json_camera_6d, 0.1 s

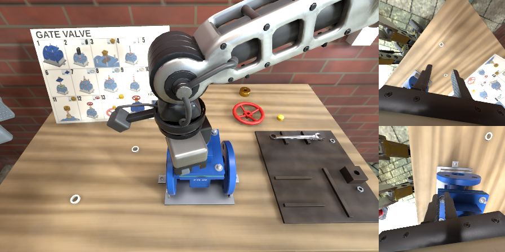R -13 76 354, 0 66 75, -29 -72 63, 12. L -284 -4 273, 0 66 75, -50 -65 57, 43. Base. Head 0 49. Camera 476, 0 -66 -75
{"right": {"position": [-0.013, 0.076, 0.354], "rotation": [-0.957, 0.216, -0.193, -0.290, -0.717, 0.634], "gripper": 0.012}, "left": {"position": [-0.284, -0.004, 0.273], "rotation": [-0.868, 0.373, -0.328, -0.497, -0.652, 0.572], "gripper": 0.043}, "base": [0.000, 0.000, 0.000], "head": [0.000, 0.849]}

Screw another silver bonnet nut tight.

{"right": {"position": [-0.013, 0.074, 0.356], "rotation": [-0.997, -0.059, 0.049, 0.077, -0.747, 0.660], "gripper": 0.007}, "left": {"position": [-0.284, -0.004, 0.273], "rotation": [-0.868, 0.373, -0.328, -0.497, -0.652, 0.572], "gripper": 0.043}, "base": [0.000, 0.000, 0.000], "head": [0.000, 0.849]}
